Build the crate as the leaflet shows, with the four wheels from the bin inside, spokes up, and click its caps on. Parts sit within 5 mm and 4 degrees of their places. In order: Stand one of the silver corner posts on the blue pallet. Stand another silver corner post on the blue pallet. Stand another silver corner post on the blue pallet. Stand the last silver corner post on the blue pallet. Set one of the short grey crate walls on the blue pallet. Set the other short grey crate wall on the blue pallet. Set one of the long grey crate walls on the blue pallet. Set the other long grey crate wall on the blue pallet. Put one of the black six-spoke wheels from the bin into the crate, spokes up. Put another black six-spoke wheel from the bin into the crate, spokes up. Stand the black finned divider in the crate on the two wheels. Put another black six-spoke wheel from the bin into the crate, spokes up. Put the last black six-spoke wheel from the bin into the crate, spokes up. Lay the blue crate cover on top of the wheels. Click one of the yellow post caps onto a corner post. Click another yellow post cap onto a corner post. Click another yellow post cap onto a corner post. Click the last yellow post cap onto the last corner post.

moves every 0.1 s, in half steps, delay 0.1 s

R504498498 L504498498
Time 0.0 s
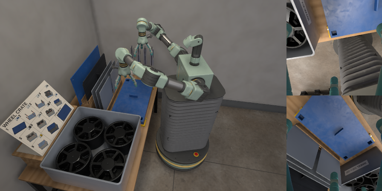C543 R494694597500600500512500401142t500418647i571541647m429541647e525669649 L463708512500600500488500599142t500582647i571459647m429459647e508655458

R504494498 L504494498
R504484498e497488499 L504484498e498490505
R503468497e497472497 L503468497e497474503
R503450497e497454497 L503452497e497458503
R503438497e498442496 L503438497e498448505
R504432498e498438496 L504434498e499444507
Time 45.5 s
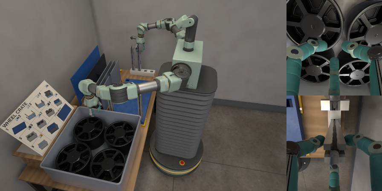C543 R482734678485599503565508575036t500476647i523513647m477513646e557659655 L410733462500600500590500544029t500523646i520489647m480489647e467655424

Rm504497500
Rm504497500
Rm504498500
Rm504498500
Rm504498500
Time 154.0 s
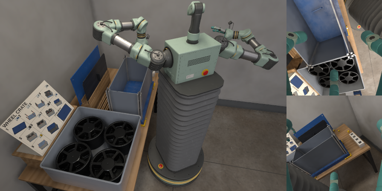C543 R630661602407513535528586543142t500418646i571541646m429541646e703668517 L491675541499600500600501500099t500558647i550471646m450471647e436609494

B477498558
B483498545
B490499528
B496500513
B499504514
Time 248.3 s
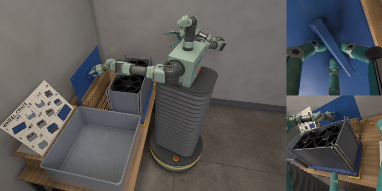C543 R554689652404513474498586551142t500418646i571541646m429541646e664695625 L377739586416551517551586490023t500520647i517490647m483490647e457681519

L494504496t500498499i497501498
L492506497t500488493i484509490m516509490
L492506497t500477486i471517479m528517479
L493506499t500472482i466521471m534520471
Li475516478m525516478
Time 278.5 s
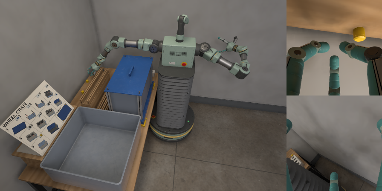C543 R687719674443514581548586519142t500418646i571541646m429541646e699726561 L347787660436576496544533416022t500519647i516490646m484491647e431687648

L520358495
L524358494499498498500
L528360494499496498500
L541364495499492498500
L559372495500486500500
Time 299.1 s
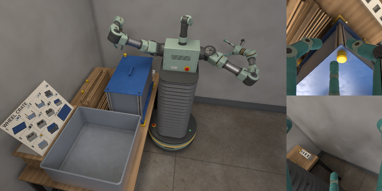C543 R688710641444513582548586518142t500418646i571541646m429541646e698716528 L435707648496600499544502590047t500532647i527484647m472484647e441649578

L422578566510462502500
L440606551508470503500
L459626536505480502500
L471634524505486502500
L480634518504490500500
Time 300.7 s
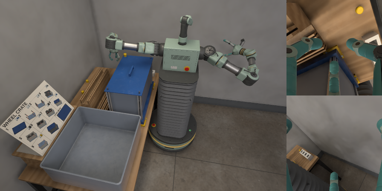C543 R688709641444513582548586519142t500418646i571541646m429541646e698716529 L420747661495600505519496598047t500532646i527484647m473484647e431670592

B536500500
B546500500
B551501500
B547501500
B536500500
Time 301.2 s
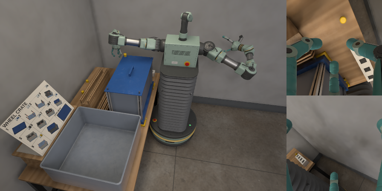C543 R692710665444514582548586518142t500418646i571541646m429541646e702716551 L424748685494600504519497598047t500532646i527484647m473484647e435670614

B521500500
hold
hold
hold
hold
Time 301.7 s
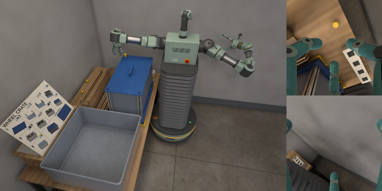C543 R693709668444513582548586519142t500418646i571541646m429541646e703716556 L425747688495600505519496598047t500532646i527484647m473484647e436670618

hold
hold
hold
hold
hold
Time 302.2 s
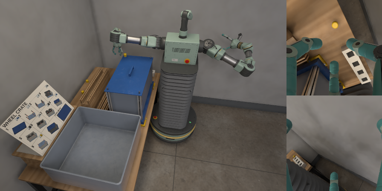C543 R693709669444513582548586518142t500418646i571541646m429541646e703716556 L425748689495600504519497598047t500532646i527484647m473484647e436670619

hold
hold
L500522500
L502548499
L502582499
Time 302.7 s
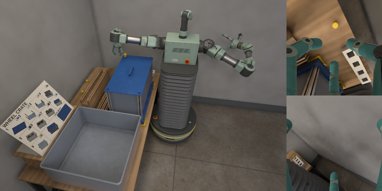C543 R693709669444513582548586518142t500418646i571541646m429541646e703716556 L425751689495600504519497598047t500532646i527484647m473484647e436671620

L502604499
L503622501
L501628502
L501626502e493548549
L502616499e495546544
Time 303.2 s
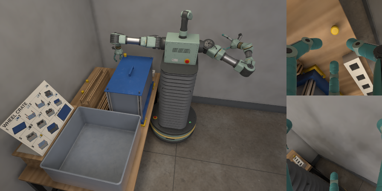C543 R693709669444513582548586518142t500418646i571541646m429541646e703716556 L426775690495600504519497598047t500532646i527484647m473484647e434679628

L502594499
L502570499
L502542499
hold
hold
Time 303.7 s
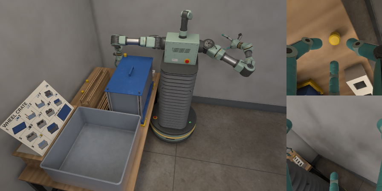C543 R693709669444514582548586518142t500418646i571541646m429541646e703716556 L426790690495600504519497598047t500532646i527484647m473484647e434685634

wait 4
L501496497
hold
hold
hold
L499516498
L499536498
L500558500
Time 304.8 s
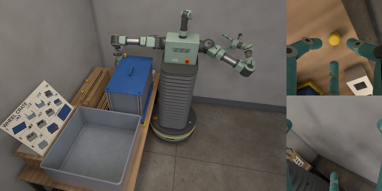C543 R693709669444513582548586518142t500418646i571541646m429541646e703716556 L426791690495600504519497598047t500532646i527484647m473484647e434686636

L500564500
L500562500
L499550498
L499530498
L501514497
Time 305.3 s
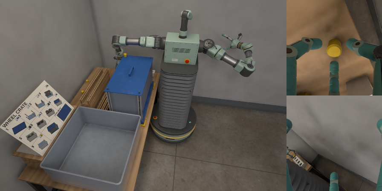C543 R693709669444514582548586518142t500418646i571541646m429541646e703716556 L426803690495600504519497598047t500532646i527484647m473484647e435691643

hold
hold
hold
Lt500496500i496502500m504502500
Lt500489500i490506500m510506500
Lt500489500i490506500m510506500
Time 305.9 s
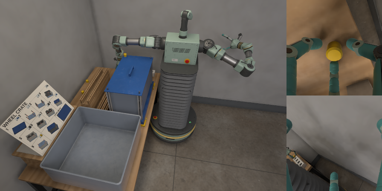C543 R693709669444513582548586518142t500418646i571541646m429541646e703716556 L426805690495600504519497598043t500530646i526485647m474485647e435691643

Lt500497499i495503498m505503498
Lt500487494i483510491m517510491
Lt500497499i496502498m504502498
Lt500487495i484509492m516509492
Lt500477488i472516481m528516481
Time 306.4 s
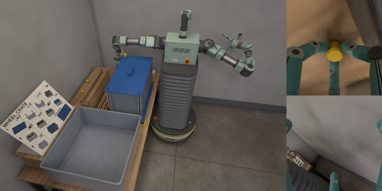C543 R693709669444513582548586518142t500418646i571541646m429541646e703716556 L426805690495600504519497598023t500521645i516491645m484491645e435691643

L499492498t500471483i466520473m534520473
L499472498t500473484i467519475m533519475
L499446498i469518476m531518476
L501412497t500475485i470517477m530517477
L503388497t500476486i471517478m529517478
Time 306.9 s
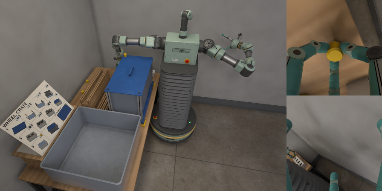C543 R693709669444514582548586518142t500418646i571541646m429541646e703716556 L426800690495600504519497598020t500519645i515491645m485491645e434688639

L506370493500496500500t500476487i471516479m529516479e497452425
L510364487500490500500t500477487e501452423
L517364479499482498500e504452421
L522366471499476498500e508452424
L530370465499470498500
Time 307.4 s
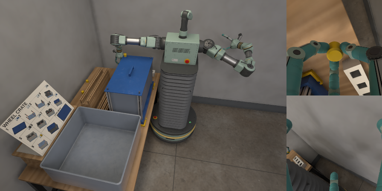C543 R693709669444513582548586518142t500418646i571541646m429541646e703716556 L428773688494600504513496599020t500519645i515491645m485491645e434678623

L534372459499466498500i472516480m528516480
L539374454499462498500
L540376452499460498500
L542376451498458496500
L542378451498458496500e526456440
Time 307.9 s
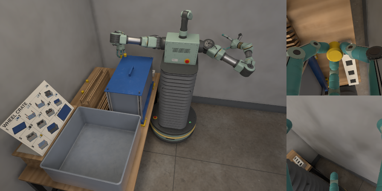C543 R693709669444513582548586518142t500418646i571541646m429541646e703716556 L435747679494600503487496599020t500519645i515491645m485491645e439666609

L542376451498458496500
L542378451501458497500
L542378451499456498500
L543380450498456496500
L543392448498456496500
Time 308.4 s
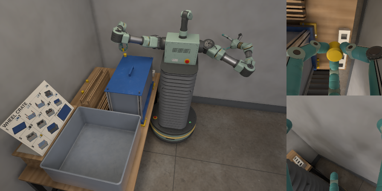C543 R693709669444513582548586518142t500418646i571541646m429541646e703716556 L444722669495600501458496590020t500519645i515491645m485491645e445656597

L544408447498456496500
L543432448499456498500e532478455
L540454452499458498500e521500458
L534476459499464498500e508518468
L524488470499472498500e502520475
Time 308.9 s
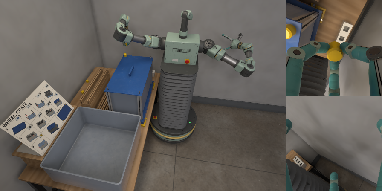C543 R693710669444513582548586518142t500418646i571541646m429541646e703716556 L453706658496600500432498573020t500519645i515491645m485491645e452652588

L514496483e499516487
L506498493499492498500
hold
hold
hold
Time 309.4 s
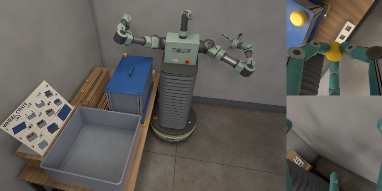C543 R693709669444513582548586519142t500418646i571541646m429541646e703716556 L455705655497600499425498566020t500519645i515491645m485491645e451654587

hold
hold
L498500501
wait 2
B498500500
B493500500
B486500500
B478500500
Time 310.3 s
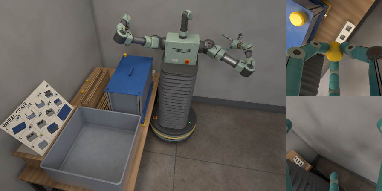C543 R693710668444514582548586518142t500418646i571541646m429541646e703716554 L455705655497600499425499566020t500519645i515491645m485491645e451654584

B470500499
B463500499
B456500499
B450500500
L499500498 B444500499
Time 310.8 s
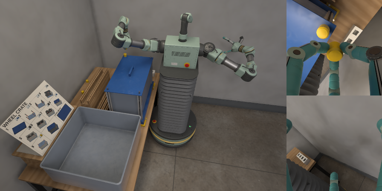C543 R690710649445513582548586518142t500418646i571541646m429541646e698716533 L452705636497600499425499566020t500519645i515491645m485491645e447654564

B439500499
B435501499
B432501499
B429500499
B427500499
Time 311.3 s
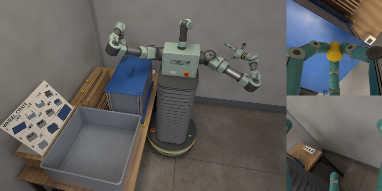C543 R684709620445513582548586518142t500418646i571541646m429541646e693716507 L446705608497600499425499566020t500519645i515491645m485491645e441654539

B426500499
B426500498
B426500498
B428501499
B431500499
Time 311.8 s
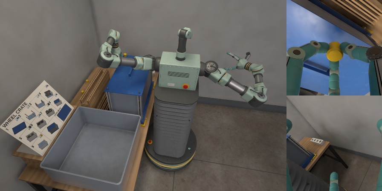C543 R676709578445513583548586518142t500418646i571541646m429541646e684716462 L438705567497600499425499567020t500519645i515491645m485491645e432654495

B434500499
B438500499
B442500499
B448500499
B454500500
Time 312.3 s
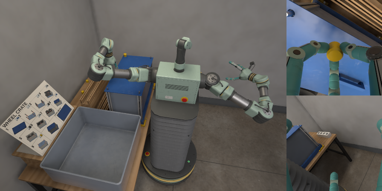C543 R669709545446513583548586518142t500418646i571541646m429541646e677716430 L431705535497600499426498567020t500519645i515491645m485491645e426654464

B461500500
B468500499
B475501499
B483500500
B491500500
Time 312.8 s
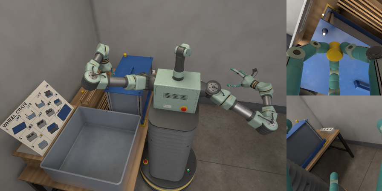C543 R666709529446513583548586518142t500418646i571541646m429541646e674716416 L428705519497600499426498567020t500519645i515491645m485491645e422654451

hold
hold
hold
hold
hold
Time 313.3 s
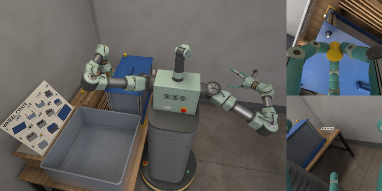C543 R665710527446513583548586518142t500418646i571541646m429541646e673716414 L427705518497600499426499567020t500519645i515491645m485491645e422654449

L497516484502500504500e498522486
L498534475503500507500e496546471
L497548473504500509500e494556468
L497548479503500507500
L499534487
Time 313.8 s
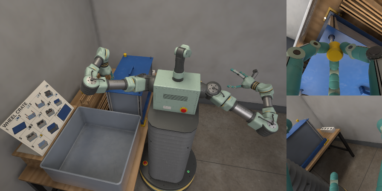C543 R665709527446513583548586518142t500418646i571541646m429541646e673716414 L427711514494600501426495567020t500519645i515491645m485491645e421662444

hold
hold
L500500500
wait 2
L500502500
L500506500
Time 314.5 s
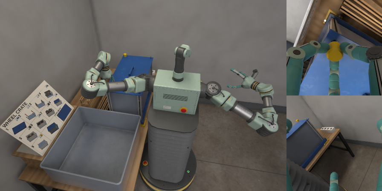C543 R665709527446513583548586518142t500418646i571541646m429541646e673716414 L427714513492600501426494567020t500519645i515491645m485491645e421663443

L498510501
L498512501
L498514501
L500514500
L500514500
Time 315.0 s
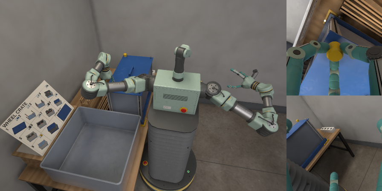C543 R665709527446513583548586518142t500418646i571541646m429541646e673716414 L427717513492600501426494567020t500519645i515491645m485491645e421665444

L500514500
L498514501
L498512501
L498512501
L500514500
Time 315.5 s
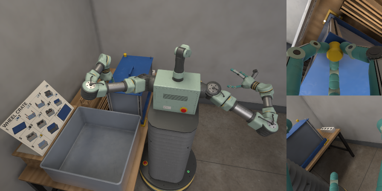C543 R665709527446513583548586518142t500418646i571541646m429541646e673716414 L427720513492600501426494567020t500519645i515491645m485491645e420666444

L500514500
L498498501
L497498499
hold
hold
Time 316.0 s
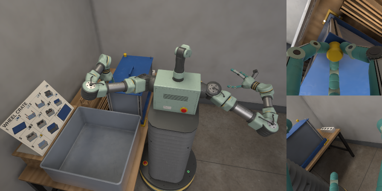C543 R665710527446513583548586518142t500418646i571541646m429541646e673716414 L427720513492600501426494567020t500519645i515491645m485491645e420666444

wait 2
Lt500479489i473514482m527514482
L498498501t500490496i487507494m513507494
L498496501t500501500i500500501m500500501
L498492501t500502500i501500500m499499500
L499472498t500503499i502499499m498499499
L496448500501500502500t500503500i503498499m497499499
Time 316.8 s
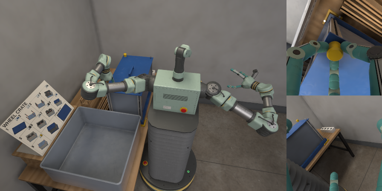C543 R665709527446513583548586518142t500418646i571541646m429541646e673716414 L427720513492600501426494567024t500521646i517490646m483490646e420666444

L475426502500504504500m498499499e513460501
L449422509500508509500t500501500i503498500m498499500e507466510
L415440516499512513500t500502501i503498501m497498501e502472514
L389466521498516516500t500503501i504498501m496498501e499476518
L372492522497518519500m497498501e496482520
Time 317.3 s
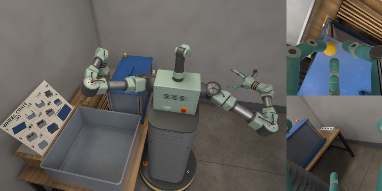C543 R665709527446513583548586518142t500418646i571541646m429541646e673716414 L418707515487599502430490570033t500525646i521487645m479488645e422658445

L368510524496520521500e490494522
L372528522496518521500m499499501
L376542522498518521500t500501501m499499501
L380554521498518521500
L382562520498518521500t500501500
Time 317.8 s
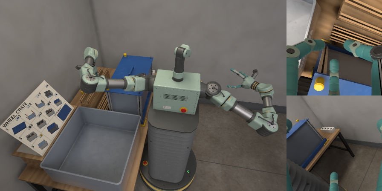C543 R665709527446513583548586518142t500418646i571541646m429541646e673716414 L391711520475597502441483579038t500528647i523486646m476486647e419659451

L386568518498518521500e472548526
L386570520498516521500e474542529
L387570522500516520500
L387570522500516520500
L387570522500518520500
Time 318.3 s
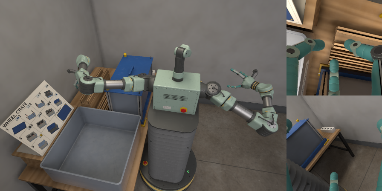C543 R665709527446513583548586518142t500418646i571541646m429541646e673716414 L366724524462593504454477586039t500528647i523486646m476486647e413668457

L386570520498518521500
L386570520497518519500
L389568521497516519500e477558547
L393566521499516518500
L400562521499516518500
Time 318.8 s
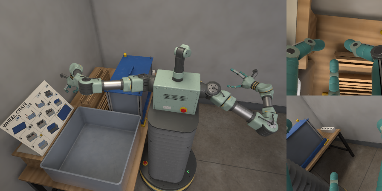C543 R665709527446513583548586518142t500418646i571541646m429541646e673716414 L342739528452587508468474591039t500528647i523486646m476486647e408679466

L417550515500514515500
L438536512499510513500
L464520507
hold
hold
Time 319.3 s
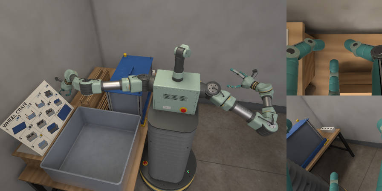C543 R665709527446513583548586518142t500418646i571541646m429541646e673716414 L328748531445583511477472593039t500528647i523486646m476486647e406685474

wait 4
L502498499
hold
hold
B502500500
L502496499 B508500500
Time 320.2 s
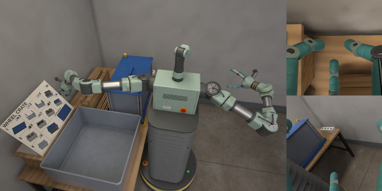C543 R665709527446513583548586518142t500418646i571541646m429541646e673716414 L328748531445583512477472593039t500528647i523486646m476486647e406685474

B516501500
B525501501
B533501501
B541501501
B548502500
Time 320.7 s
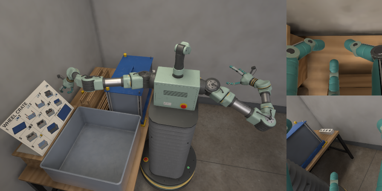C543 R667709538446513583548586518142t500418646i571541646m429541646e675716424 L329748542445583512477472593039t500528647i523486646m476486647e408685483

B555502501
B560503501
B564503501
B567503501
B570502502
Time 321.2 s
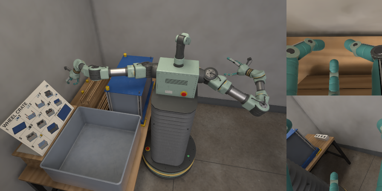C543 R672709572445513583548586518142t500418646i571541646m429541646e681716460 L335748575445583511477472593039t500528647i523486646m476486647e414685518

B571503502
B571503501
B569503501
B567502501
B564502501
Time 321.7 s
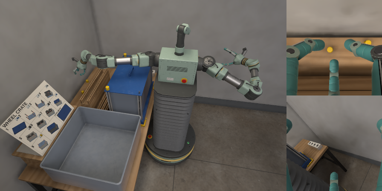C543 R678709609445514582548586518142t500418646i571541646m429541646e688716496 L340748610445583511476472593039t500528647i523486646m476486647e420685553

B559502501
B553503501
B547502501
B541502501
B533501501
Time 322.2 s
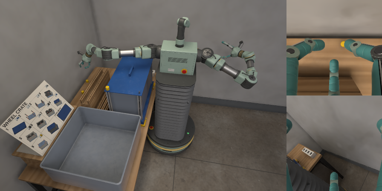C543 R682709636445514582548586518142t500418646i571541646m429541646e692716523 L344748636445583511476472593039t500528647i523486646m476486647e424685579

B525501500
B516500500
hold
hold
hold
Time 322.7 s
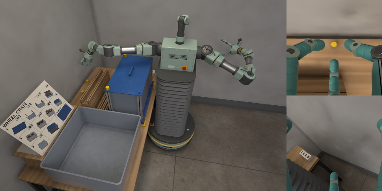C543 R683709643444513582548586518142t500418646i571541646m429541646e693716530 L346748643445583511476472593039t500528647i523486646m476486647e425685586

hold
hold
hold
hold
hold
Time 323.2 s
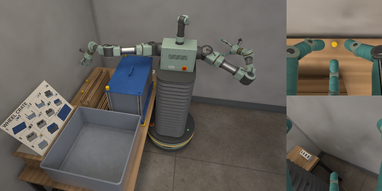C543 R683709643444514582548586518142t500418646i571541646m429541646e693716530 L346748643445583511476472593039t500528647i523486646m476486647e425685586

hold
hold
L503502501
L504508505498502496500
L509518511499504494500e497496517
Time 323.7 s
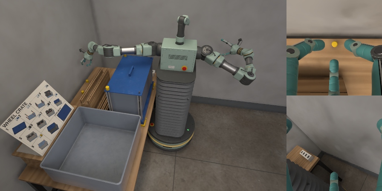C543 R683709643444513582548586518142t500418646i571541646m429541646e693716530 L346749643445583511476472593039t500528647i523486646m476486647e425685586

L513528514498506490500e497492523
L517538519499508487500e496490530
L520546520498508486500e496494535
L520552520499508483500i501500501e495498542
L521558521499508483500e495500548
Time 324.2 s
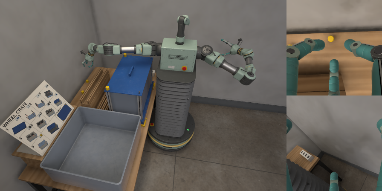C543 R683709643444513582548586518142t500418646i571541646m429541646e693716530 L349756646452587512478475594039t500528647i523486646m476486647e425684591

L517562519500506485500e497500552
L516564517501504487500e498500555
L510564513501502488500e500504559
L506562508e498510560
L497560503502498495500e502518558
